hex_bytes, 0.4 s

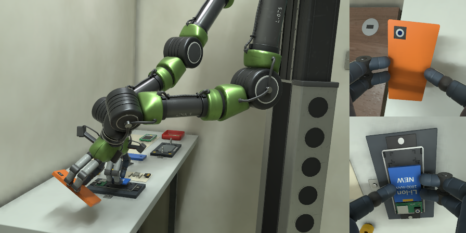R -152 379 1008, 2 100 2, -22 2 -98, 30, tips 0 -24 129, 12 23 131, -12 23 131. L -222 317 792, -56 82 -12, 14 24 96, 45, tips 0 31 129, 12 -31 131, -12 -31 131. Base. Camera 410, 1 17 99, 100 -5 0

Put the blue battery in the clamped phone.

7F57F2874800800800E03800800800800800800800800800800800800800800800C4A800800800800800800800800800800800800
